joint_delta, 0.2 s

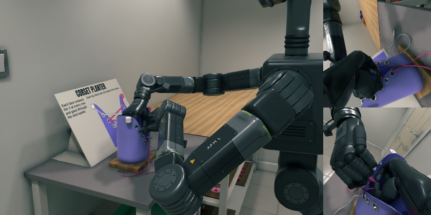R joints 77 21 -73 69 115 -66 -44, 513 17 122, -21 22 -95, 10 97 20, 0, tips 18 36 106, 19 53 108, 6 43 65, -9 40 58, -21 40 53. L joints 45 33 -54 122 31 -52 -43, 491 12 135, 85 -7 -52, 9 100 0, 0, tips 18 -36 107, 19 -52 108, 7 -45 65, -10 -42 58, -22 -41 53. Torso joints 272. Base. Camera 13 965 500, 39 -89 -25, -92 -40 1

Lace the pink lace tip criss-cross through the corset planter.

Rt500505498i501495497m500500498r499501499l500500499 Lt500501500i500499500m500500499r500500500l500500500 B500500500
